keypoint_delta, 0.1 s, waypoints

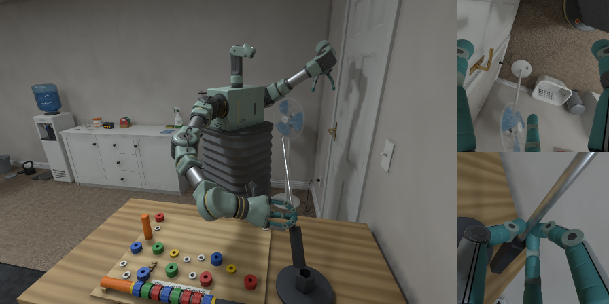R 172 420 560, 94 32 15, 31 -57 -76, 4, tips 0 -18 146, 5 3 145, -5 3 145. L 586 160 1534, 0 100 0, -76 0 -66, 142, tips 0 82 147, 71 -41 147, -71 -41 147. Base. Camera 671, -1 35 94, 100 4 0

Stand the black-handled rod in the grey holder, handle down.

R506505500509489493507479455t500524486i473484476m527484475 L500500501500500499500501499 B501501500
